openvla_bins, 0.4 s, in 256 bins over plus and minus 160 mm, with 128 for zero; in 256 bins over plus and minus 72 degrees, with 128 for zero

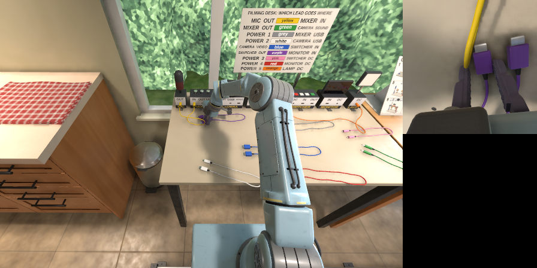R 33 -62 920, -30 72 62, -41 -69 61, 29. Base. Head 0 49. Camera 1469, 0 -66 -75

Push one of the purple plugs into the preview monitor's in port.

129 123 116 128 128 128 155 128 128 128 128 128
